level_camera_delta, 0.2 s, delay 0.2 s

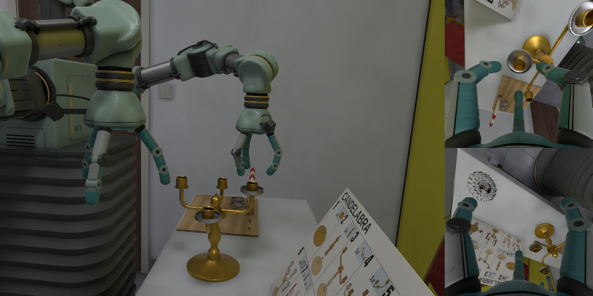R -170 156 535, 0 100 0, 10 0 99, 142, tips 0 -82 147, 71 41 147, -71 41 147. L 83 187 806, 0 100 1, -70 1 -71, 68, tips 0 42 146, 37 -21 147, -36 -21 146. Base. Camera 464, 1 17 99, 100 -4 0

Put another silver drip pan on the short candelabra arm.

R500500500 L499496546500462500502t500500500i501500500m500500500 B500500500
